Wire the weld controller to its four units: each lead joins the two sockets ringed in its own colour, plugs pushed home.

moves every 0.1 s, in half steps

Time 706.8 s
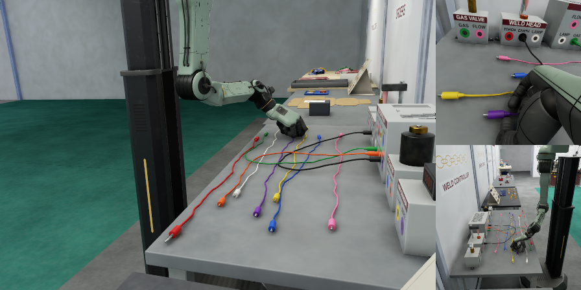C515 R580592618529589535573503432010t522536629i523577630m508552589r486548580e481528554

hold
R498504500
hold
hold
hold
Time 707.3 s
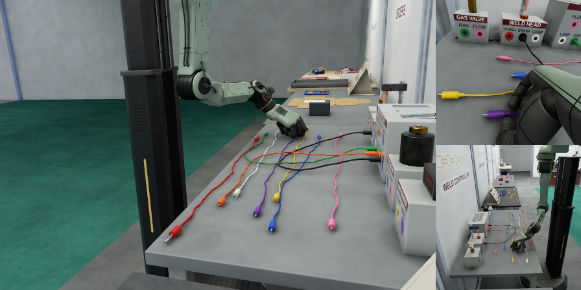C515 R580592618529589535573503432010t522536629i523577630m508552589r486548580e481528554

Rt500502500i500499500
Rt500505500i500495500
hold
hold
Ri500496500
Ri500496500
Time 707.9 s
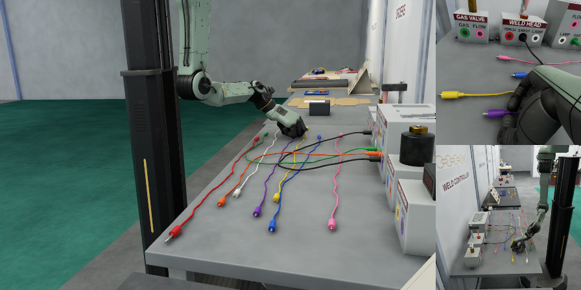C515 R580592618529589535573503432002t522540629i524572630m508552589r486548580e481528554

Rt500502500i501496500
R500502500t500503500i501496500
Rt500504500i501496500
Rt500500499i500499500
Rt500503499i500497499m500500499r500500499
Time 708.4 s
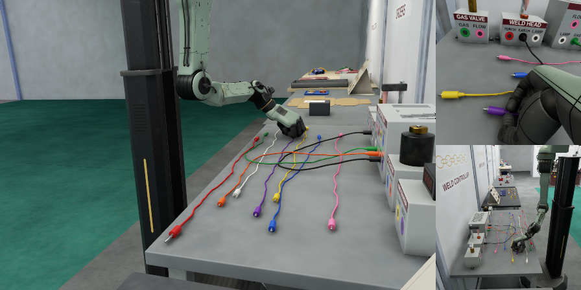C515 R580592618528589535573503432000t522543628i525567631m508552589r486548580e481528554

Rt501505498i501495498m500500496r500500496
R500500500i501494497
R500492500t501505498m500500496r500500496
R504478499t500503499i500497499m500500496r500500497
R515464493500504500500t500502500i500499500m500500496r500500497
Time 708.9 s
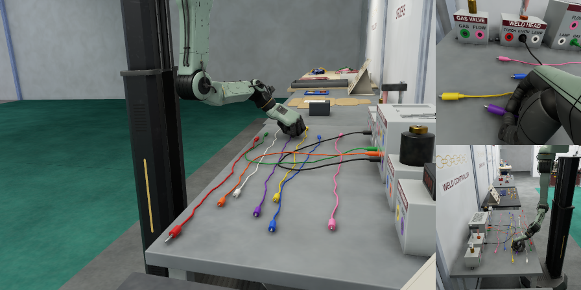C515 R580590618528589535573503432000t522544628i525565630m508552584r486548575e481528553

R528454486500510500500t500502499m500500496r500501497
R550450475502516500500i500498499m500501497
R572452463502522502500m500501499r500502499
R582458452500524502500t500503499
R586462450500526502500i500497499r500501499
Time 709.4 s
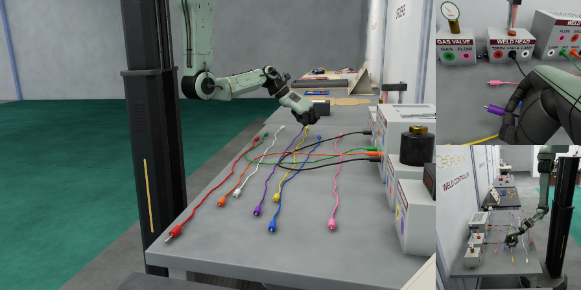C515 R596578609533589532562505421000t522544628i525565630m508553580r486550572e487529561

R580464441500528500500t501504498m500500499r500501498
R571466430500528500500t501505498i501496498m500500497r500501497
R552472418500528502500i501495498
R536478407500528502500t501506497m500501497r500501498
R518488398500528500500i501494497
